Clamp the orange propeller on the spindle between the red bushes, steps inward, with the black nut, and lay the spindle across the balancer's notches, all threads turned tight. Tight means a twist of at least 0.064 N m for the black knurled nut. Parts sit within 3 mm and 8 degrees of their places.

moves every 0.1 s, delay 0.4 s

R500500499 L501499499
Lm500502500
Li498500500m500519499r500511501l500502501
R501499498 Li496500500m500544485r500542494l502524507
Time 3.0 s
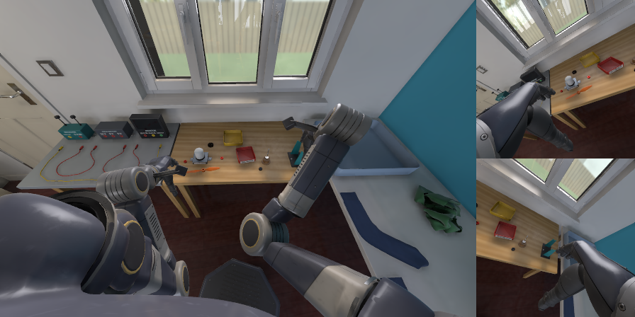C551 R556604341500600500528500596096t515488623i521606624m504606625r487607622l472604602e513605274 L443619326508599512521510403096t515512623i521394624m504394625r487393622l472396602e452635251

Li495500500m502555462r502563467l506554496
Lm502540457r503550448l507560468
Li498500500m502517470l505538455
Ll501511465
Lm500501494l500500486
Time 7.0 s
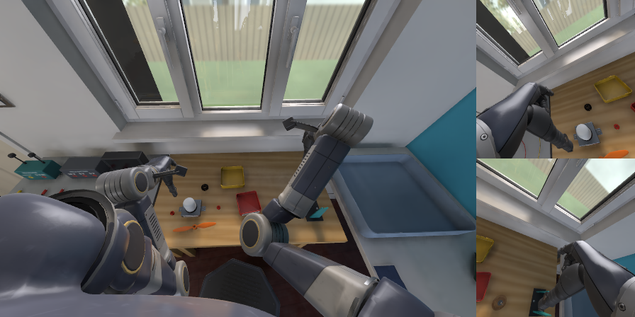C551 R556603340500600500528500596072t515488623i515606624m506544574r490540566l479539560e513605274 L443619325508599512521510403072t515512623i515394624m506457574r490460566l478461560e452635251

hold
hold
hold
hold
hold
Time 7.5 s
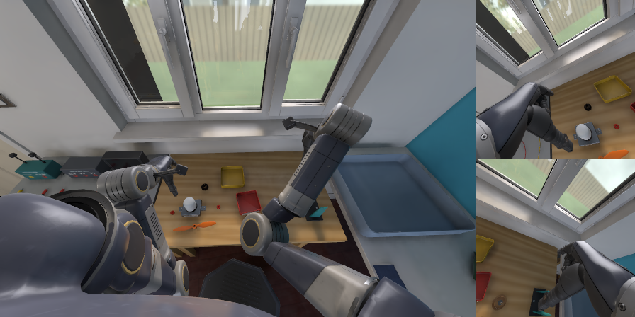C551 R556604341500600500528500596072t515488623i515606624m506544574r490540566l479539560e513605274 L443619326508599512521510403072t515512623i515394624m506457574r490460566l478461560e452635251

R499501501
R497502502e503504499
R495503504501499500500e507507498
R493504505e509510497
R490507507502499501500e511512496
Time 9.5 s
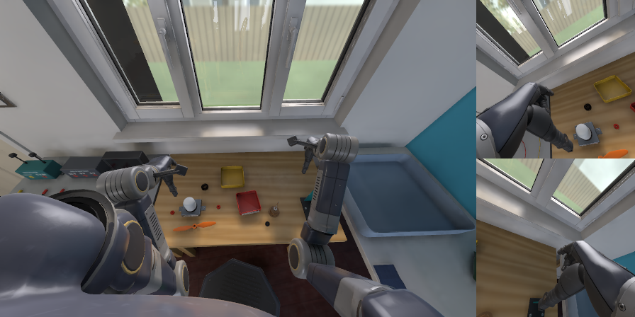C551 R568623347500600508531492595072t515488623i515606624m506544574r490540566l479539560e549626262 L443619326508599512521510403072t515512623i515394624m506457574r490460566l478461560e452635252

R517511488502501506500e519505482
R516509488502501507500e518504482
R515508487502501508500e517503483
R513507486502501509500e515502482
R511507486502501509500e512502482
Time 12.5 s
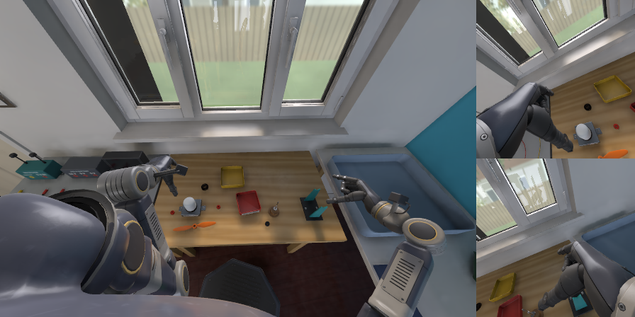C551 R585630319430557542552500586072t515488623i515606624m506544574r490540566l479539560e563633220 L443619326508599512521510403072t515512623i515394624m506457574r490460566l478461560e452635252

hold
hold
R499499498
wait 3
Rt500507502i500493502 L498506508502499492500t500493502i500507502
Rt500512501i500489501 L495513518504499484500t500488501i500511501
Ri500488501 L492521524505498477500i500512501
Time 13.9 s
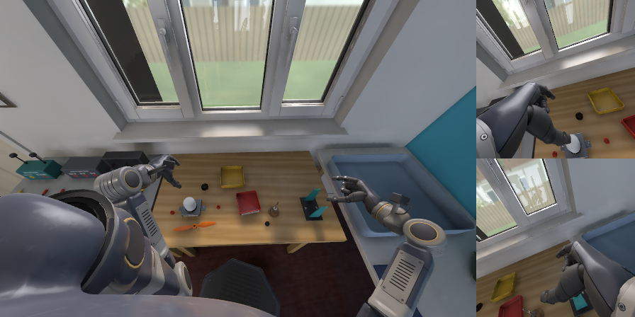C551 R585630319430557542552500586054t515500624i515593625m506544574r490540566l479539560e562633220 L442626335533593517525509404053t515500624i515407625m506457574r490460566l478461560e453634250

Rt500509500i500495500 L479554488500493495500t501489493i501503499
Rt500508500i500495500 L480552481498494500500t500493498i500502499
Rt500506499i500490498m500500499r500500499l500501499 L481548475495495505500t500496499i501507498m500500499r500500499l500499499
Rt500501500i499497500m501500500 L481544470493495509500t500501500i500503500m501500500r500501500
Rt500507499i500493499m500500499 L482543467492495512500t500499500m500500501r500501500
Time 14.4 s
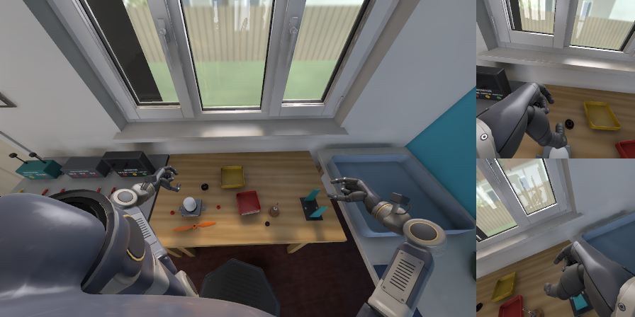C551 R585630319430557542552500586027t515517625i516574626m506543574r490540566l479539560e562633220 L434651341562573529538505408026t517483608i516427608m506457574r490460566l478461560e458633244

Rt501519495i502484495m500500497r500500497l501500498 L483542468491496512500t500500499i500501500m500500501r499500500
Rt499500500i500502500m500500501r500500501l501499501 L487538476493497509500t500492498i501509497m500500497r500499498l501500499
Rt500493502m500500502r500500501 L492534485496498506500t500499500i500499500m500500499r500499500l501501501
L496525493
Rt500496501 L499516497m500500502r500500501l500500501
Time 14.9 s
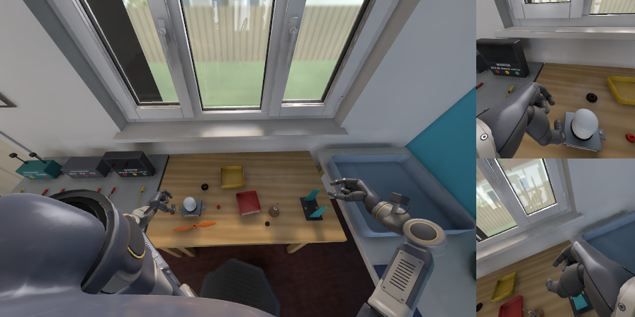C551 R585630319430557542552500586007t515530623i516561624m506543573r490540565l479540559e562634220 L422679325546585525547500412019t517477606i517430608m506457575r490460566l478460559e465630236

L500507499
L500502500
hold
hold
hold
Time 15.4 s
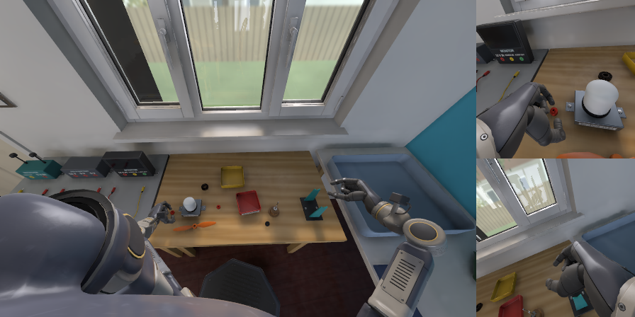C551 R585630319430557542552500586017t515524625i515569625m506543574r490540566l479539560e563633220 L420692321542588523548500412018t517476606i517430607m506457574r490460566l479461560e465630236

hold
L499499499
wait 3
L497504502
L494510506
L495513506
L497513504
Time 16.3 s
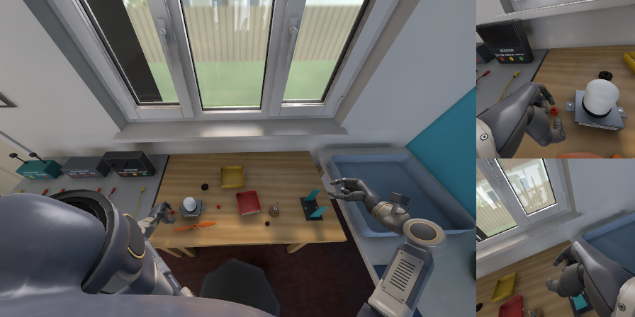C551 R585630319430557542552500586017t515524625i515569625m506543574r490540566l479539560e562633220 L420691321541588523548500412018t517476606i517430607m506457575r490460566l479461560e465630236

L499510501
L499506500
L499503499
L499501499500500501500
hold
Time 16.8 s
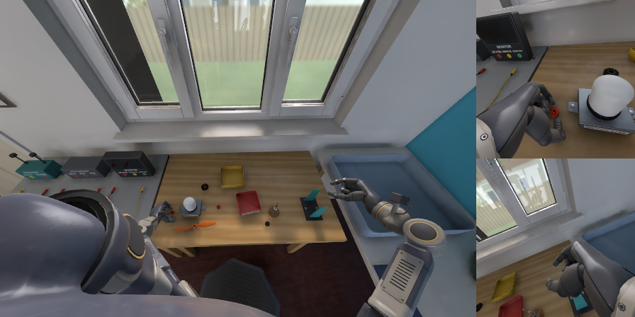C551 R585630319430557542552500586017t515524625i515569625m506543574r490540566l479539560e563633220 L418698324542588522548500412018t517476606i517430607m506457575r490460566l479461560e463632239

hold
hold
L500500499
Lt500495500i500505500
hold
Li500505500
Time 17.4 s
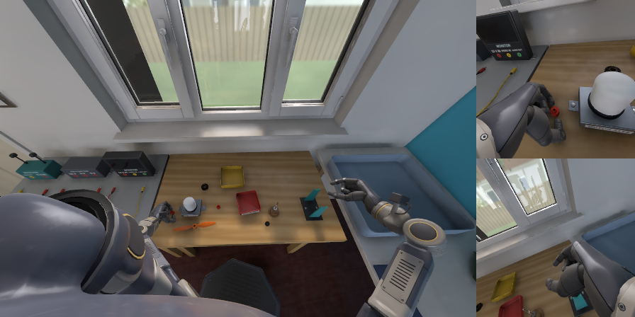C551 R585630319430557542552500586017t515524625i515569625m506543574r490540566l479539560e562634220 L418698324541589522548500412018t517476606i517430607m506457575r490460566l479461560e462632240

Lt500498500i500505500
Li500505500
Lt500498500i500505500
Lt500497500i501505500
Lt500500499i500501499
Lt500496498i501504497m500500498r500500498l500500498
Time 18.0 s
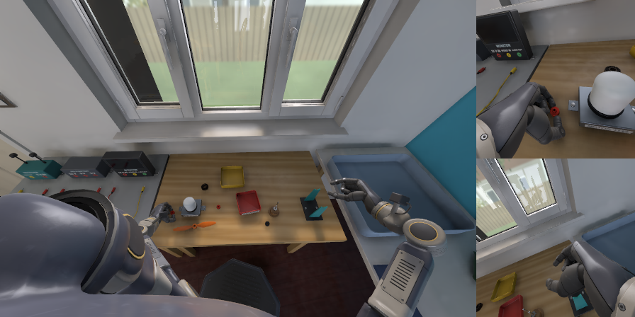C551 R585630319430557542552500586017t515524625i515569625m506543574r490540566l479539560e562633220 L418698324541589522548500412009t517471606i518437608m506457575r490460566l479461560e463632240

Lt500493497i501507496m500500497r500500497
L500495499t501496498i501504498m500500497r500500497l501500497
L501486499t500498499i500503499m500500497r500500497
L507474500501502497500m500500497r500500497l501499498
L516461500503505493500t499499499m500500497r500500497l500500498
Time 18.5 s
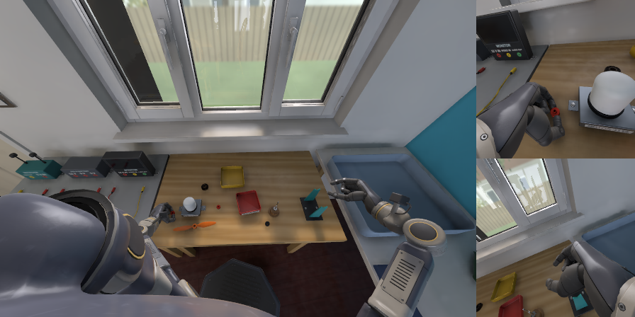C551 R585630319430557542552500586017t515524625i515569625m506543574r490540566l479539560e562633220 L418698324541589522548500412006t518470606i518439607m506457573r490460564l479461558e463632240

L524454500504507490500m500500497r500500497l500500498e507497495
L529452501504508488500t500498499i501505498m500500497l500500498
L532451502505508487500t500497498i501505497m500500497r500499497l500499498
L533451502505509487500t500496498i501506497m500500497l500499498
L533452501505509487500t499495497i501507496l500499498
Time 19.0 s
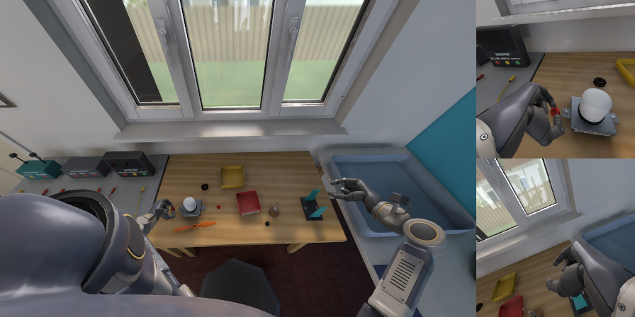C551 R585630319430557542552500586017t515524625i515569625m506543574r490540566l479539560e562633220 L425682324549584523543499410006t518469606i518439608m507456568r490460560l479460555e465630237

L535454501504510487500t499494497i501508496m500499498r499499499
L538457502504511489500i502509496l500499499
L542461504503512491500m500499499r500499499
L547466504502512492500t500494496r500499499
L551470504502513494500
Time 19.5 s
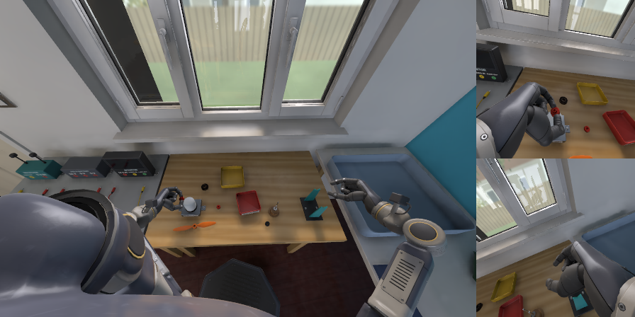C551 R585630319430557542552500586017t515524625i515569625m506543574r490540566l479539560e562634220 L444656325571568519527498404006t518469606i518439608m507456564r490459557l478459552e465629234

L554476504501514496500
L556482504501515498500
L557489504501515500500
L559496505501515503500
L559505505502515506500
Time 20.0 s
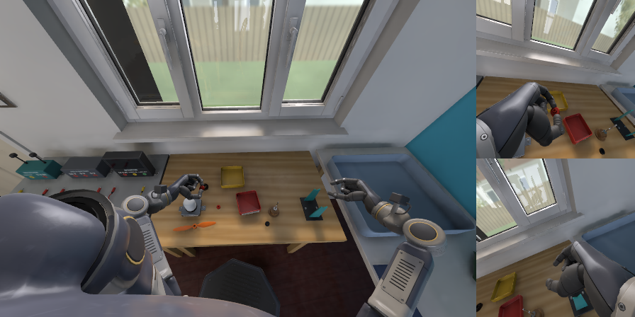C551 R585630319430557542552500586017t515524625i515569625m506543574r490540566l479539560e562634220 L471638326581559502503499400006t518469606i519439608m507455563r490458556l478458551e461630232

L557513504504515509500
L554523503504514511500
L551531503505512513500
L548536503506511515500
L546539503507511516500
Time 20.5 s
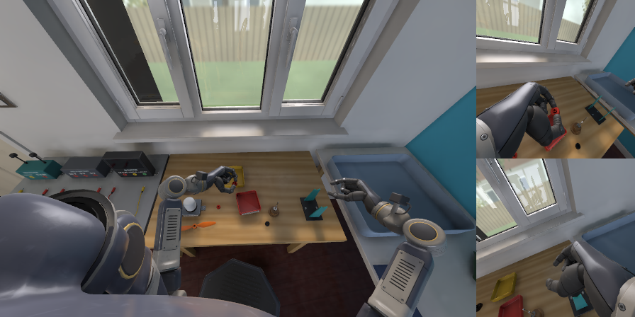C551 R585630319430557542552500586017t515524625i515569625m506543574r490540566l479539560e562634220 L503638327573565481474501403006t518468606i519439608m507455563r490458556l478458551e452633240

L543539502507510515500
L539537500506508513500
L530530498504505509500
L518519496502502504500
L507509496
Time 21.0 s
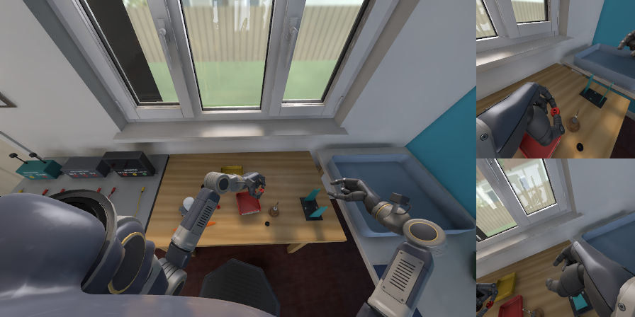C551 R585630319430557542552500586017t515524625i515569625m506543574r490540566l479539560e562634220 L528658328548584475453500412006t518468606i519439608m507455563r490458556l478458551e448635256

L502503498501500500500t499495497i500507496
L499501499t499498498i500504497r500499499
Lt499499499i500504498r500499500
hold
Lt499500499
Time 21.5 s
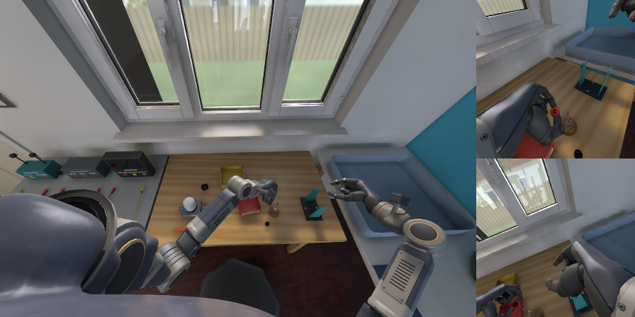C551 R585630319430557542552500586017t515524625i515569625m506543574r490540566l479539560e562634220 L538667327540588476448500414006t518468606i518439608m507455563r490458556l478458551e448635263

hold
L503499497
L507499495t500497499i501505499m500500501
L510500493
L512500492
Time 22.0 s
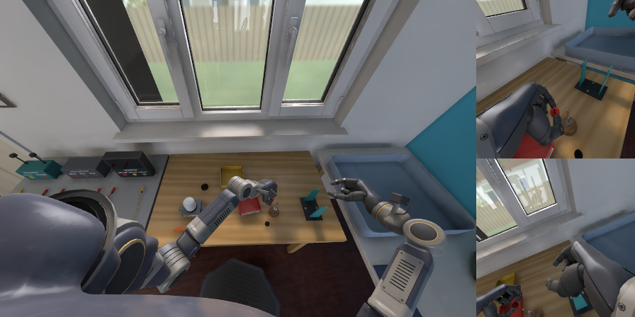C551 R585630319430557542552500586017t515524625i515569625m506543574r490540566l479539560e562634220 L538667327540589476448500414007t518469606i518439607m507455563r490457556l478458551e448635262

L510499493
L506499495500499500500
L502502498
L500505499
R499499499 L499506499
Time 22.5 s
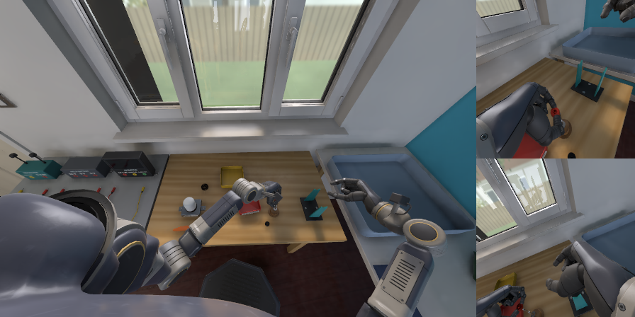C551 R585630319430557542552500586017t515524625i515569625m506543574r490540566l479539560e562634220 L543667323540589476448500414007t518469607i518439608m507455564r490457556l478458551e449635264

L499508499
L499511499
L499514499
L499518499
L499521499
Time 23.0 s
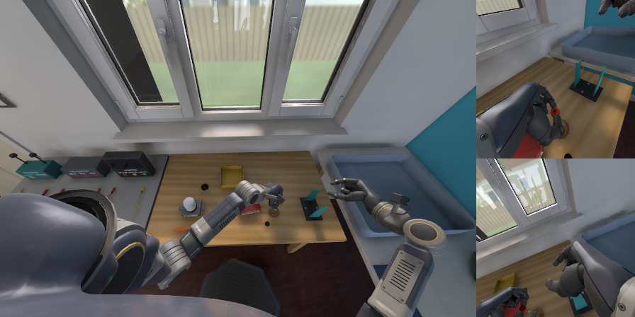C551 R585630319430557542552500586017t515524625i515569625m506543574r490540566l479539560e562634220 L544670323540589476449500414007t518469607i518439608m507455564r490457556l478458551e449635264

L499523499
L499522499
L499518499
L499514500
L499509500
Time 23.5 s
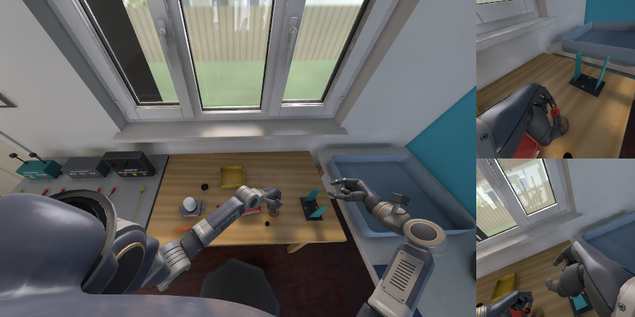C551 R585630319430557542552500586017t515524625i515569625m506543574r490540566l479539560e562634220 L544680323540589476449500414007t518469607i518439608m507455564r490457556l478458551e449635263

L499504499
L499501499
hold
hold
hold
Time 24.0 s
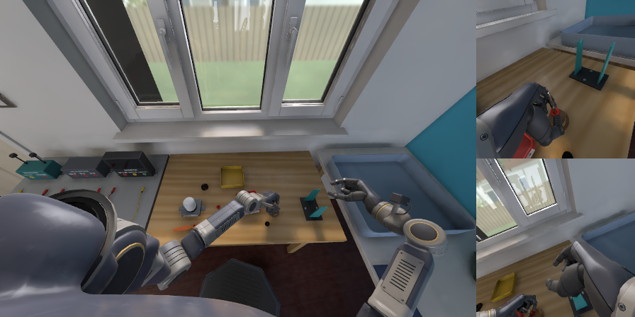C551 R585630319430557542552500586017t515524625i515569625m506543574r490540566l479539560e562634220 L544687323540589476449500414006t518469607i518440608m507455564r490457556l478458551e449635264

hold
Lt500497498i501505497
Lt500499502i499501503
Lt501509512i497487514m500501502r500501501l500501501
Lt498526518i496468517m500501506r500502504l501502502
Lt497538513i498460510m500500506r500503505l501501503
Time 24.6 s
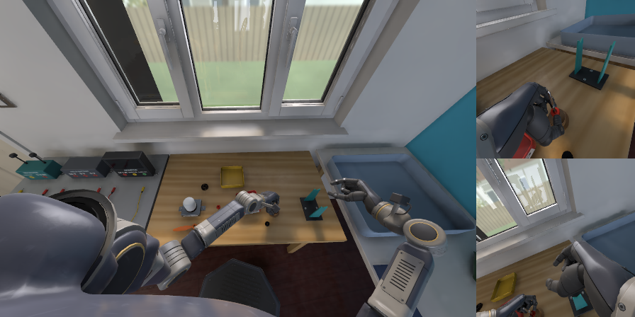C551 R585630319430557542552500586017t515524625i515569625m506543574r490540566l479539560e562634220 L544688323540589476449500414006t518469607i518440608m507455564r490457556l478458551e449635264

Lt498531504i500474501m500500506r500501505l501501506
Lt499517499i501489498m500500505l500501505
Li501496499r500500502l500500503
Lt499504499r500500502l500500502
Li500495498r500500502
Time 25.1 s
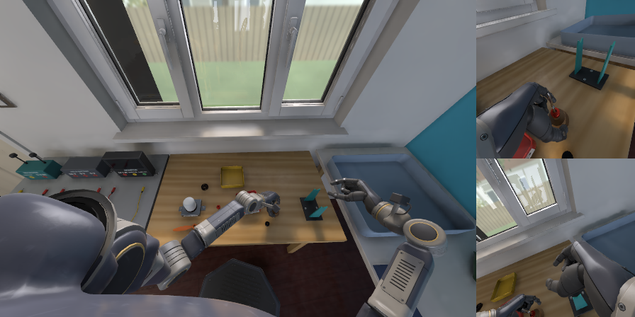C551 R585630319430557542552500586017t515524625i515569625m506543574r490540566l479539560e562634220 L544688323540589476449500414046t516493625i514408626m507456569r490459560l479460553e449635264

Lr500500502
Lr500500502
Li500497499
hold
Lt501493502i500502501
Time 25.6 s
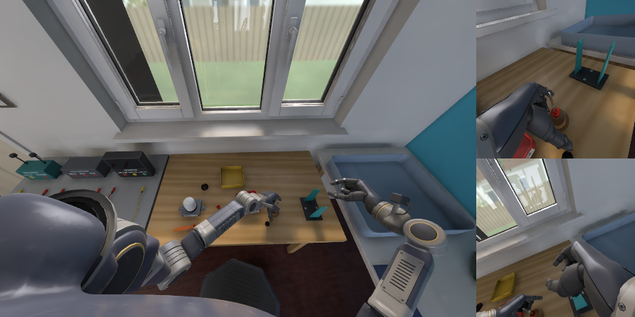C551 R585630319430557542552500586017t515524625i515569625m506543574r490540566l479539560e562634220 L544688323540589476449500414071t515512623i515397624m507456574r490459564l478460559e449635264

L495494502t501484502i500512501
L488487505t500484501
L479477505499499497500t500489500i500510500
L471470504497498493500t500491499i500510499
L463465498495496488500t500488500i500510500
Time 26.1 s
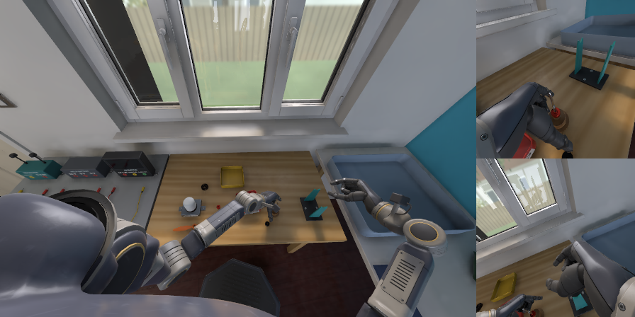C551 R585630319430557542552500586017t515524625i515569625m506543574r490540566l479539560e562634220 L543687323540589476449500414066t515509624i515399625m507456574r490459566l479460559e449635263

L458462492494493484500t500487500i500511500
L455462489493491482500t500489500i500512500
L453464488493491482500t500491500i500510500e513492457
L450469486493491485500t500498499i500504499
L448475485495490487500t500502500i500502500
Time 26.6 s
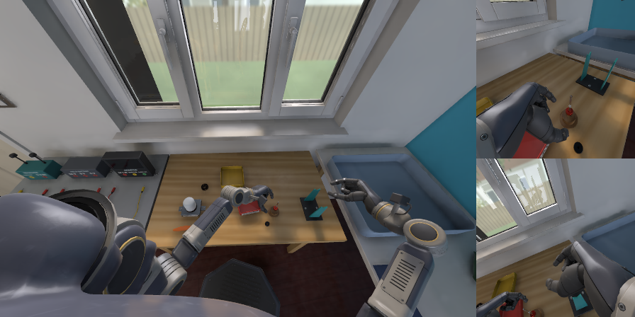C551 R585630319430557542552500586017t515524625i515569625m506543574r490540566l479539560e562634220 L531674325549583474452501412038t515490624i515417625m507456574r490459566l479460559e447635252

L445483484496489491500t500501500i500502500
L443490483497488494500t500493499i500508499m500500499r500500499l500500499e512485472
L443498482499488498500t500496500i500501500m500500501r500501500l500500501e501485473
L443505482499488501500t500494499i500505499m499500500r500500499l501500500e494486475
L444513483499488503500t500501501i500497501m500500501r500500501l501500501e495488479
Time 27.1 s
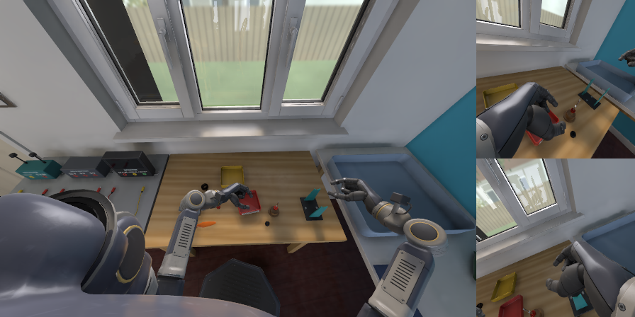C551 R585630319430557542552500586017t515524625i515569625m506543574r490540566l479539560e562633220 L506655319575562478470503405022t515479624i515428625m507456574r490459566l479460559e453629229

L447521484499488505500e494489482
L451529485499489508500e497491488
L454534486499490510500e502494494
L457538487498491511500e501496496
L460539487498491511500e501499498
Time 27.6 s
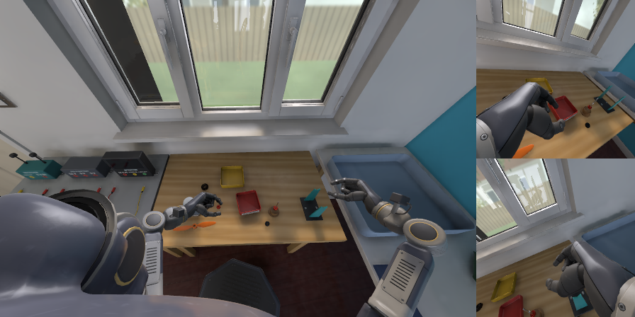C551 R585630319430557542552500586017t515524625i515569625m506543574r490540566l479539560e563633220 L476655311580560495493502400015t515474624i515433625m506456574r490460565l479460559e455621215

L469538490499493509500
L480535494499495506500e498503504
L490527497e495503503
L497518498e497503503
L499509499500500501500
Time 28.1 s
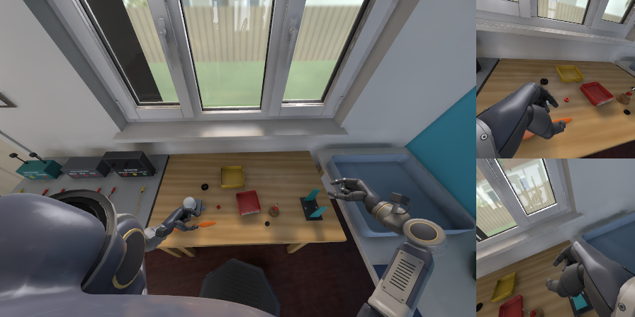C551 R585630319430557542552500586017t515524625i515569625m506543574r490540566l479539560e562633220 L451674305568573508511500401018t515477625i515430626m507456574r490460566l479461560e455619211

L500503500
hold
hold
L501504504
L501510508
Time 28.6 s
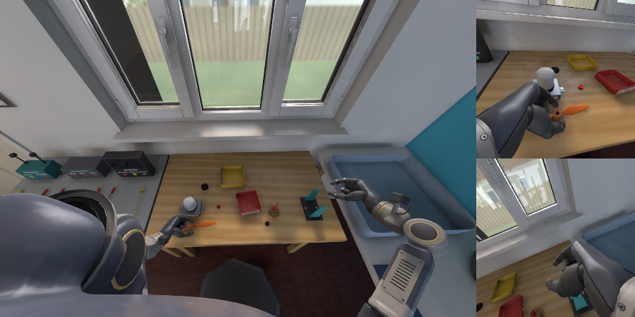C551 R585630319430557542552500586017t515524625i515569625m506543574r490540566l479539560e563633220 L445687303564577510516500401018t515477625i515430626m507456574r490460566l479461560e454620213

L501513508
L501513505500499500500
L500510502
L499506500
L499503499
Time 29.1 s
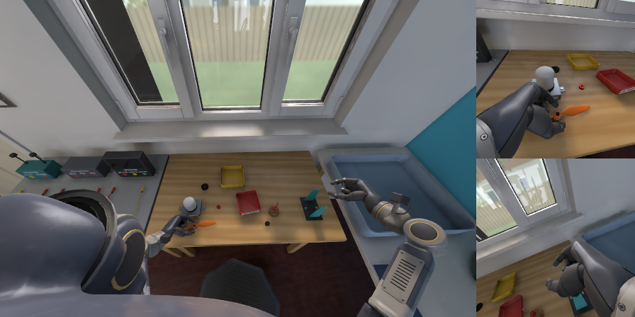C551 R585630319430557542552500586017t515524625i515569625m506543574r490540566l479539560e563633220 L446690306564577510516500401018t515477625i515430626m507456574r490460566l479461560e453622216

hold
hold
Lt499495500i500505500
Lt499494500i500506500
Lt499493500i500507500
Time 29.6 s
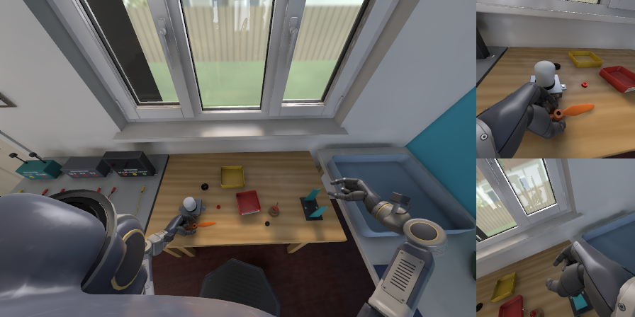C551 R585630319430557542552500586017t515524625i515569625m506543574r490540566l479539560e563633220 L446694307563577511517500401018t516476625i516430626m507456574r490460566l479461560e453623218

Lt499494500i500507500
Lt499494499i500507499
L500501499t499496498
Lt500489496i502511496m500500498r500500498l500500498
Lt501483495i503517494m500500497r500500497
L500499499t501481494i503518493m500500497r500500497l500500497
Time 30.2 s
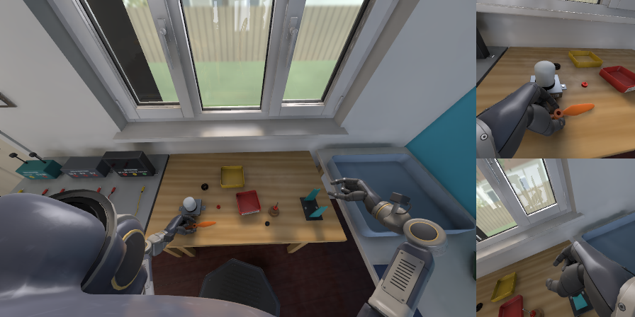C551 R585630319430557542552500586017t515524625i515569625m506543574r490540566l479539560e563633220 L446694307563577511517500401009t516471625i515437626m507456574r490460566l479461560e453623218

L501491499m500500497r500500497
L504481501500501499500t501485496i502514495m500500497r500500497l501500498
L515470504501501495500t502491498i501509498m500500497r500500497l501499498
L528462508502502491500t502492498i501507498m500500497r500500497l500500498
L537460511502502489500t502491498i501508498m500500497r500500497l500500498
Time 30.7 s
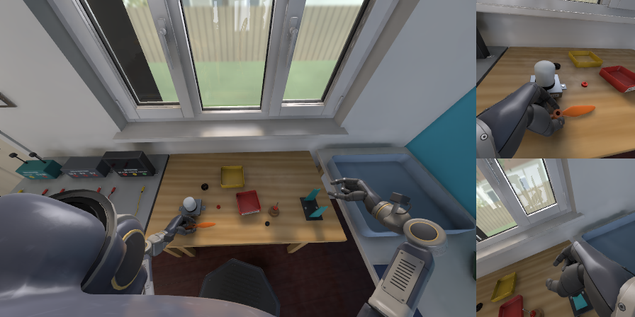C551 R585630319430557542552500586017t515524625i515569625m506543574r490540566l479539560e563633220 L446693307563577510517500401006t515469624i516439625m507456571r490460563l479460557e454623217

L542461512501503488500t501489497i501511496m500500497l500500498
L545463513501503489500t501488497i502513496m500500497r500499498l500499498
L547466513502503491500t501486496i502514495m500500497l500499498
L549471514501503494500t501484495i502515495m500499498r499499498
L552474515501503496500t501482494i502517494m500499498r499499499l500499499
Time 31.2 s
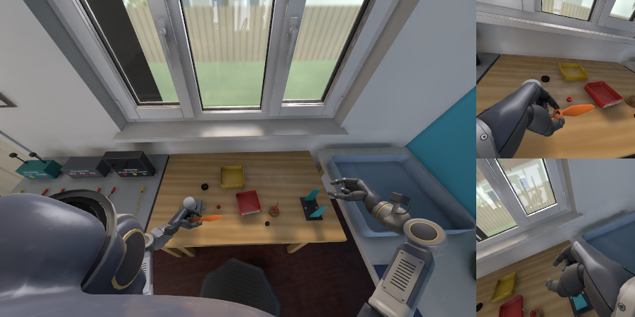C551 R585630319430557542552500586017t515524625i515569625m506543574r490540566l479539560e563633220 L457677310572569510514500401007t516470624i516438626m507456567r490460559l479460554e454620213

L554478516501503498500t501488496i502512496l500499499
L555482516500503500500t501490497i502510497r500498499
L557487516500503503500t501488497i502512496
L558493516500503506500t501486496i502513495
L558501516500504510500t502484496i502515495
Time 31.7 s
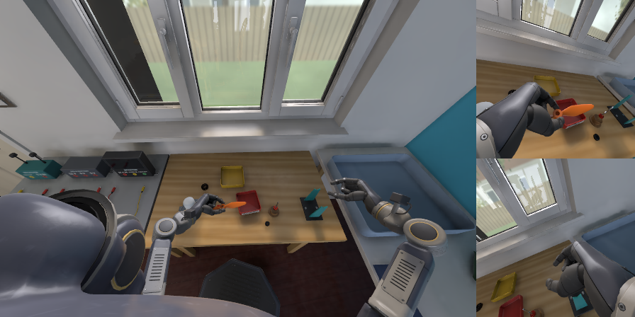C551 R585630319430557542552500586017t515524625i515569625m506543574r490540566l479539560e563633220 L488658318581558506508500400007t516469624i515439625m507455563r490459557l478459551e451620213

L557508516500503513500t502482494i503516494
L553513515500502513500
L546515512500502512500
L530514506500501507500t502484495i502517494
L514511502500500503500
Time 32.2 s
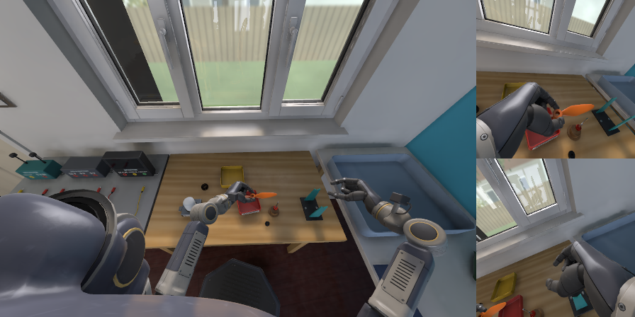C551 R585630319430557542552500586017t515524625i515569625m506543574r490540566l479539560e562633220 L519655326574567500500500400007t516469624i516439625m507455562r490457556l478458551e451630231

L505506499t501487496i501515495
Lt501492498i501510497
Lt501493499i501508498
Lm500500501
Lt500492498
